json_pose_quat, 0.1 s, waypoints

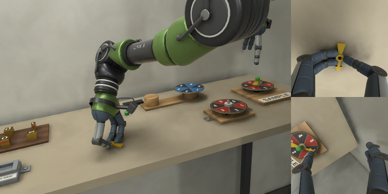R 622 -187 124, 22 0 -98, 89 -40 20, 126, tips 0 -75 146, 12 74 147, -12 74 147. L 386 443 0, -1 1 -100, -77 64 2, 10, tips 0 17 129, 12 -11 131, -12 -10 131. Camera -224 502 352, 90 -25 -35, -30 -95 -9
{"right": {"position": [0.622, -0.187, 0.124], "rotation": [0.059, 0.833, 0.543, 0.092], "gripper": 0.126, "thumb": [0.000, -0.075, 0.146], "index": [0.012, 0.074, 0.147], "middle": [-0.012, 0.074, 0.147]}, "left": {"position": [0.386, 0.443, 0.000], "rotation": [0.001, 0.426, -0.905, -0.009], "gripper": 0.010, "thumb": [0.000, 0.017, 0.129], "index": [0.012, -0.011, 0.131], "middle": [-0.012, -0.010, 0.131]}}

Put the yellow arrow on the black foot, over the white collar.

{"right": {"position": [0.623, -0.186, 0.123], "rotation": [0.058, 0.831, 0.545, 0.091]}, "left": {"position": [0.385, 0.442, 0.003], "rotation": [0.001, 0.430, -0.903, -0.006], "gripper": 0.000, "thumb": [0.000, 0.014, 0.128], "index": [0.012, -0.008, 0.130], "middle": [-0.012, -0.009, 0.130]}}
